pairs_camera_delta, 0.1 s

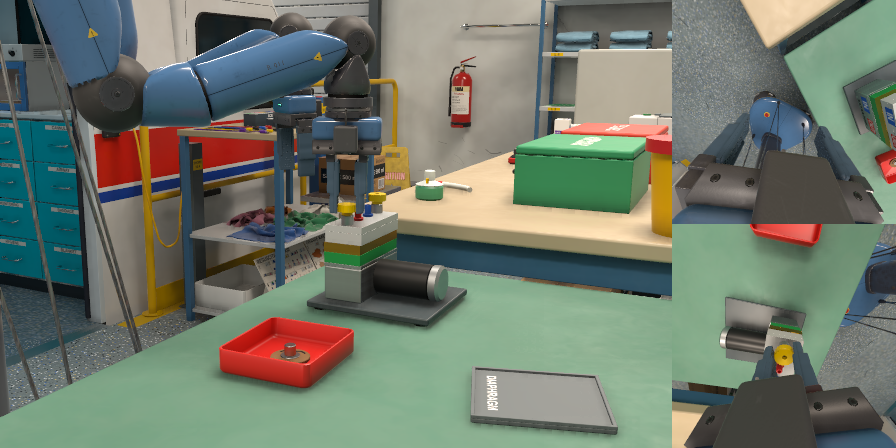R 16 -29 1091, 0 98 21, -100 -2 9, 26. L -70 -102 1341, 2 98 20, 38 18 -91, 94. Base. Camera 347, 0 -98 -20

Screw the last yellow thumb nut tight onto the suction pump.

R: position x=+0 y=+0 z=+0 rotation rx=+0.0 ry=+18.1 rz=+3.7 grip=-10 | L: position x=+0 y=+0 z=+0 | base forward=+0 left=+0 turn_left=+0.0
